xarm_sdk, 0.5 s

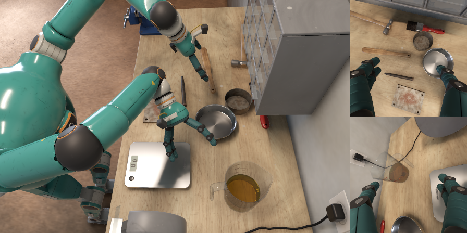R 595 -118 1029, 46 -63 -62, -83 -6 -55, 125, tips 0 -72 145, 12 70 147, -12 70 147. L 623 177 1092, 43 15 -89, 23 -97 -6, 120, tips 0 69 146, 12 -68 146, -12 -68 146. Camera 611 -464 1721, -8 55 -83, 100 4 -7
right.set_servo_cartesian([594.9, -117.9, 1029.1, -138.6, -33.9, -111.8])
right.set_gripper_position(842)
right.move_thumb(0.0, -71.9, 145.3)
right.move_index(11.5, 70.2, 146.8)
right.move_middle(-11.5, 70.2, 146.8)
left.set_servo_cartesian([622.5, 177.0, 1091.8, -176.3, -26.7, 11.4])
left.set_gripper_position(808)
left.move_thumb(0.0, 69.2, 145.5)
left.move_index(11.5, -67.8, 146.4)
left.move_middle(-11.5, -67.8, 146.4)

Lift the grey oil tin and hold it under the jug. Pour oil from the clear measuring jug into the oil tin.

right.set_servo_cartesian([633.7, -115.8, 1007.7, -139.2, -53.1, -101.1])
right.set_gripper_position(845)
right.move_thumb(0.0, -71.7, 145.9)
right.move_index(11.5, 71.0, 147.1)
right.move_middle(-11.5, 71.0, 147.1)
left.set_servo_cartesian([656.7, 158.4, 1057.1, -177.0, -33.6, 14.7])
left.move_index(11.5, -67.9, 146.3)
left.move_middle(-11.5, -67.9, 146.3)
